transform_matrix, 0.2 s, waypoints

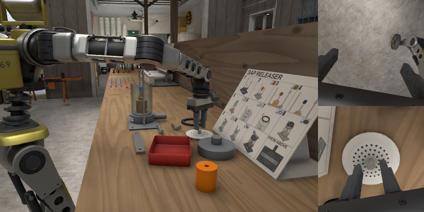R 507 -454 44, 0 0 -100, -100 7 0, 31. L 160 553 252, 0 0 -100, 0 -100 0, 110. Base. Camera -244 -986 342, 68 70 -23, 71 -70 -1
right matrix: -0.069 -0.998 0.002 0.507 -0.998 0.069 -0.001 -0.454 0.001 -0.002 -1.000 0.044; gripper: 0.031
left matrix: 1.000 0.000 0.000 0.160 0.000 -1.000 0.001 0.553 0.000 -0.001 -1.000 0.252; gripper: 0.110
base: 0.000 0.000 0.000

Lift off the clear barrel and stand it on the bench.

right matrix: -0.069 -0.998 0.001 0.508 -0.998 0.069 0.000 -0.443 0.000 -0.001 -1.000 0.087
